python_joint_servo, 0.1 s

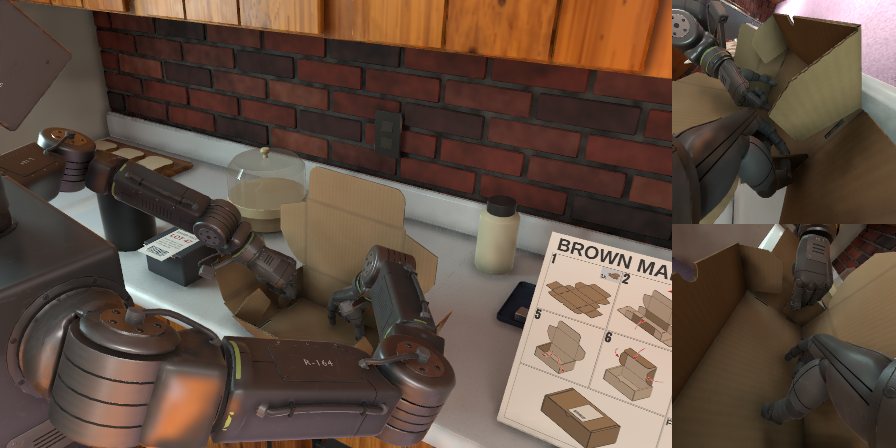R joints 64 28 -74 77 88 -57 -37, 560 -41 920, 0 -1 -100, 23 97 -1, 43, tips 12 4 104, 14 83 104, 5 36 63, -8 34 56, -18 33 50. L joints 85 45 -110 103 61 -27 -10, 547 109 934, 41 10 -91, -23 97 0, 0, tips 10 -29 91, 17 -39 91, 6 -38 49, -9 -36 47, -18 -35 43. Torso joints 780. Base. Camera -91 -614 1589, 65 60 -46, 68 -74 0
right.servo_j([1.116, 0.482, -1.296, 1.337, 1.538, -0.992, -0.654])
right.gripper.move(0.043)
right.move_thumb(0.012, 0.004, 0.104)
right.move_index(0.014, 0.083, 0.104)
right.move_middle(0.005, 0.036, 0.063)
right.move_ring(-0.008, 0.034, 0.056)
right.move_little(-0.018, 0.033, 0.050)
left.servo_j([1.489, 0.786, -1.913, 1.800, 1.063, -0.474, -0.174])
left.gripper.move(0.000)
left.move_thumb(0.010, -0.029, 0.091)
left.move_index(0.017, -0.039, 0.091)
left.move_middle(0.006, -0.038, 0.049)
left.move_ring(-0.009, -0.036, 0.047)
left.move_little(-0.018, -0.035, 0.043)
torso.move(0.780)
base.move(0.000, 0.000, 0.000)

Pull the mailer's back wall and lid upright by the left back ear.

right.servo_j([1.180, 0.519, -1.260, 1.420, 1.561, -1.066, -0.591])
right.gripper.move(0.045)
right.move_thumb(0.012, 0.000, 0.104)
right.move_index(0.013, 0.081, 0.104)
right.move_ring(-0.009, 0.034, 0.055)
left.servo_j([1.485, 0.781, -1.923, 1.787, 1.089, -0.460, -0.192])
left.move_thumb(0.021, -0.054, 0.072)
left.move_index(0.022, -0.022, 0.073)
left.move_middle(0.006, -0.038, 0.053)
